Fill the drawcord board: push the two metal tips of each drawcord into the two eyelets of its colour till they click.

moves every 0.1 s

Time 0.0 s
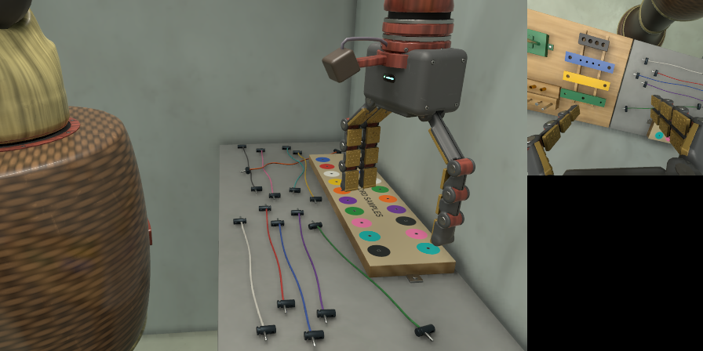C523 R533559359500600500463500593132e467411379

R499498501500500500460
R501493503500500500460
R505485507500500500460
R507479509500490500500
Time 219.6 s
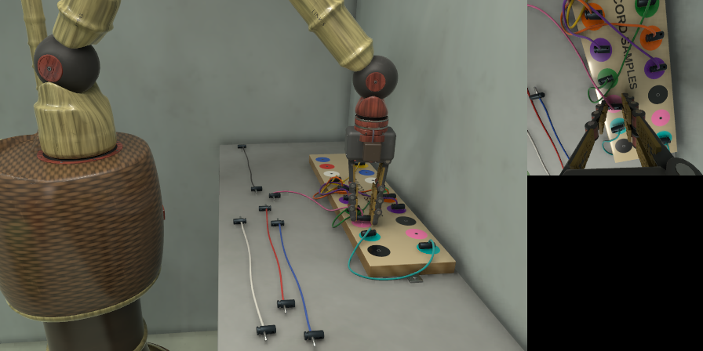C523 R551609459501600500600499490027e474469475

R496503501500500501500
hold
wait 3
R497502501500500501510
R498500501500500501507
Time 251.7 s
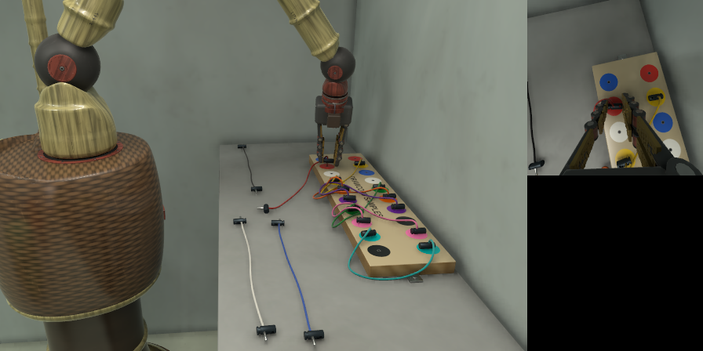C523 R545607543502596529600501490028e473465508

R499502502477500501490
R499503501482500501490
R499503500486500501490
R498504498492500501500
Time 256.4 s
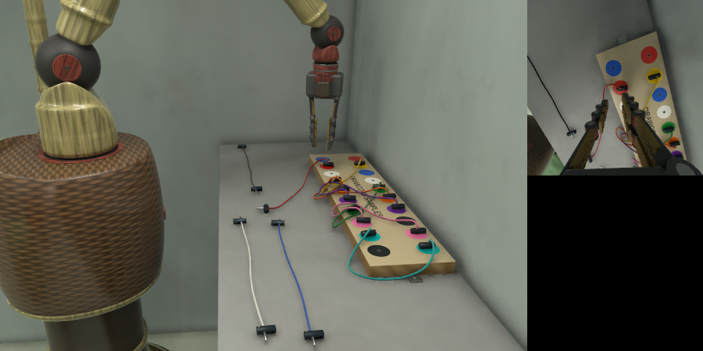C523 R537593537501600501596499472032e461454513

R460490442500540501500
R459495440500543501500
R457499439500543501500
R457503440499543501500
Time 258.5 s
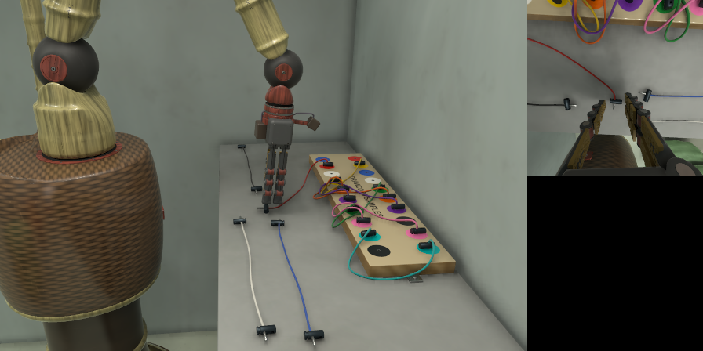C523 R504610487490599499517501401039e457452490

R497514500
R497508500
R498504501
hold
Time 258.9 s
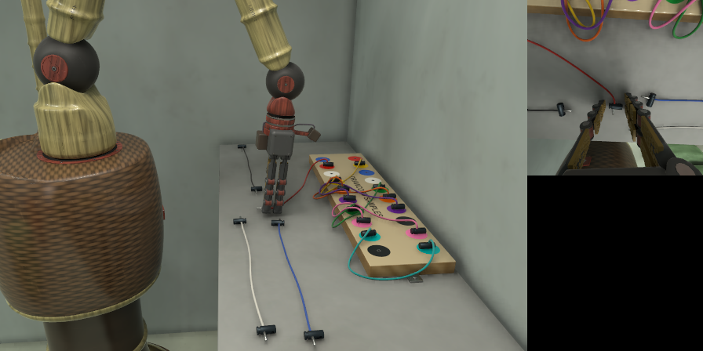C523 R503615487490599499517501401039e460455490

hold
R499498500500500500487
hold
hold
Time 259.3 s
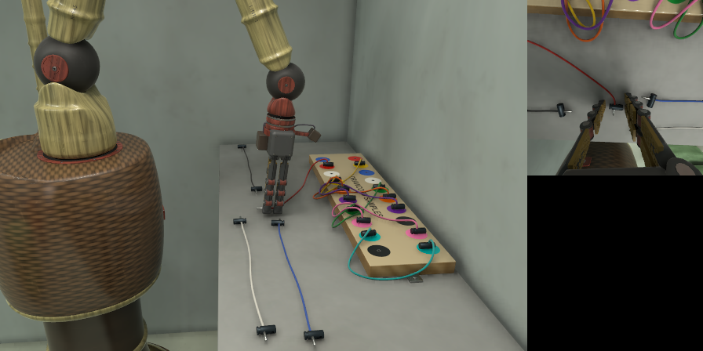C523 R503615487489599499517501401039e460455490

R499499500
hold
hold
hold
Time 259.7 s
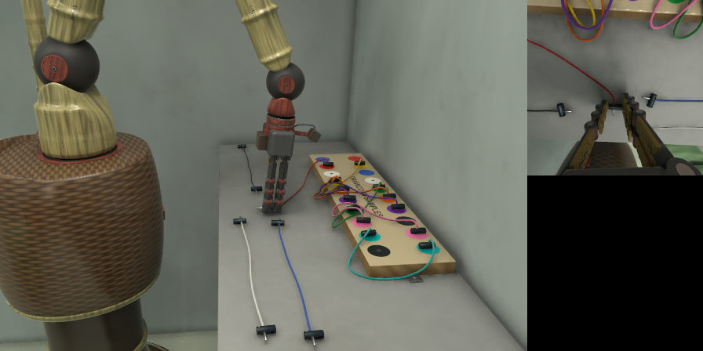C523 R503615487489599499517501401028e460455490

hold
R499499500500500499500
R498498500501500493500
R497498500502500487500
R496497500503500483500
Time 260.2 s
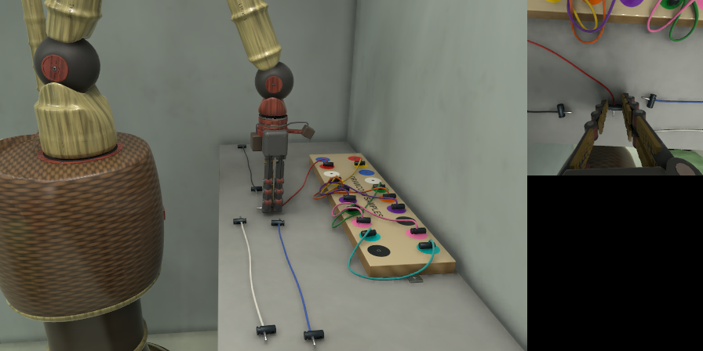C523 R503615487501600501517501401028e457453489

R495497500503500483500
R496497499503500485500
R497497498502500488500
R498496498502500490500
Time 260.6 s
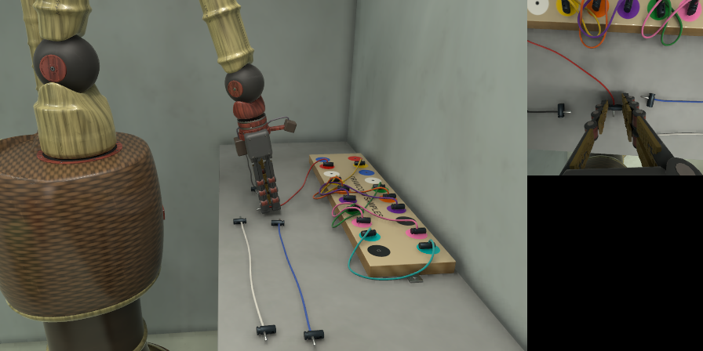C523 R502614487520598504517500401028e447451488

R498492499501500492500e470503500
R497485500501500494500
R498477500
R499476500
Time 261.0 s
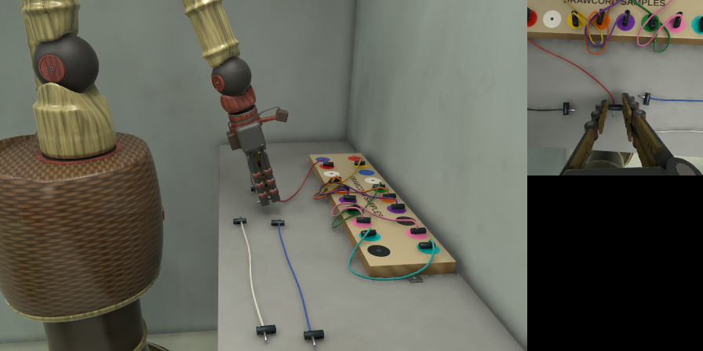C523 R501608487527596505517500402028e435450488

R499484500500500500500
R499495500
hold
hold
hold
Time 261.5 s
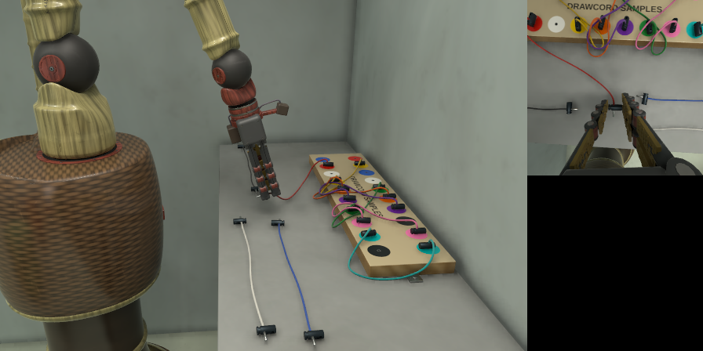C523 R501606487527596505517500401028e434447488

hold
R500486501
R502470504500499499500
R505449508500495499500
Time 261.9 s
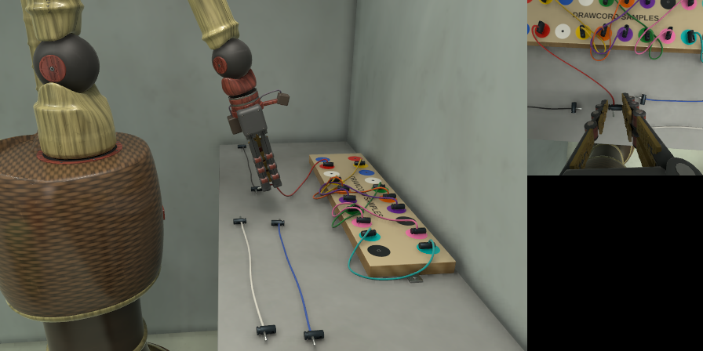C523 R502598488528596505518500402028e432443489

R505437514500490500500e463470506
R507434526500485500500
R508441540500483501500
R509456556500481500500
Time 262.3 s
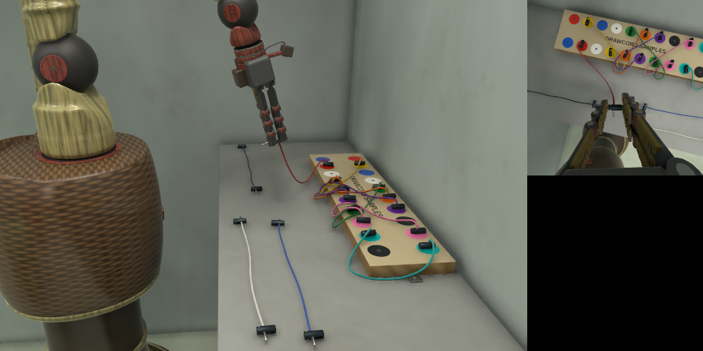C523 R505574500526596510537499407028e417432492

R510470567501479500500
R509483574501478500500
R509489576501477499500
R507495577501476498500
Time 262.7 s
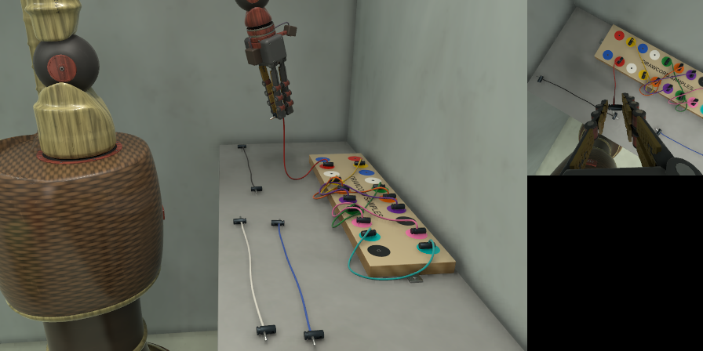C523 R510568529523596516563498422028e417432498

R507497577501475498500
R507500577501475499500
R508501576502475499500
R509504575503476498500
